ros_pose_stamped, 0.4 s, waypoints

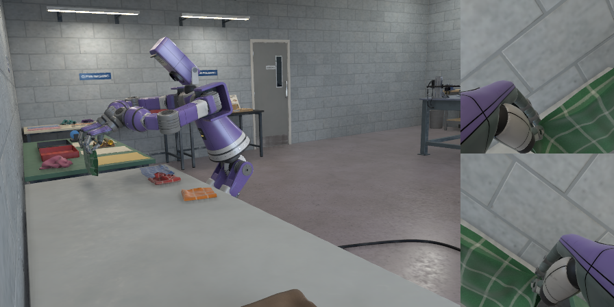R 643 -150 975, 30 0 -95, 95 0 30, 0, tips 17 51 120, 17 63 127, 3 53 124, -13 51 122. L 642 59 975, 30 1 -95, -95 0 -30, 0, tips 17 -50 119, 18 -63 126, 4 -58 124, -13 -54 122. Base. Camera 905 1916 1257, -47 -86 -18, -87 48 -5
right_pose: {position: {x: 0.6430, y: -0.1502, z: 0.9749}, orientation: {x: 0.700, y: 0.698, z: 0.108, w: 0.106}}
right_gripper: {position: 0.0000}
right_thumb: {thumb_x: 0.0170, thumb_y: 0.0507, thumb_z: 0.1196}
right_index: {index_x: 0.0175, index_y: 0.0632, index_z: 0.1268}
right_middle: {middle_x: 0.0032, middle_y: 0.0527, middle_z: 0.1237}
right_ring: {ring_x: -0.0125, ring_y: 0.0512, ring_z: 0.1219}
left_pose: {position: {x: 0.6423, y: 0.0585, z: 0.9746}, orientation: {x: -0.698, y: 0.700, z: -0.105, w: 0.110}}
left_gripper: {position: 0.0000}
left_thumb: {thumb_x: 0.0175, thumb_y: -0.0500, thumb_z: 0.1193}
left_index: {index_x: 0.0183, index_y: -0.0632, index_z: 0.1257}
left_middle: {middle_x: 0.0037, middle_y: -0.0583, middle_z: 0.1243}
left_ring: {ring_x: -0.0127, ring_y: -0.0545, ring_z: 0.1219}
base: {forward: 0.0000, left: 0.0000, turn_left: 0.000}

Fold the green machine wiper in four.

right_pose: {position: {x: 0.6407, y: -0.1501, z: 0.9631}, orientation: {x: 0.699, y: 0.696, z: 0.117, w: 0.114}}
right_thumb: {thumb_x: 0.0192, thumb_y: 0.0705, thumb_z: 0.1079}
right_index: {index_x: 0.0196, index_y: 0.0381, index_z: 0.1163}
right_middle: {middle_x: 0.0049, middle_y: 0.0462, middle_z: 0.1207}
right_ring: {ring_x: -0.0125, ring_y: 0.0511, ring_z: 0.1219}
left_pose: {position: {x: 0.6404, y: 0.0578, z: 0.9635}, orientation: {x: -0.697, y: 0.698, z: -0.116, w: 0.116}}
left_thumb: {thumb_x: 0.0195, thumb_y: -0.0689, thumb_z: 0.1084}
left_index: {index_x: 0.0196, index_y: -0.0412, index_z: 0.1175}
left_middle: {middle_x: 0.0045, middle_y: -0.0499, middle_z: 0.1204}
left_ring: {ring_x: -0.0127, ring_y: -0.0544, ring_z: 0.1219}
base: {forward: -0.0005, left: 0.0000, turn_left: 0.000}
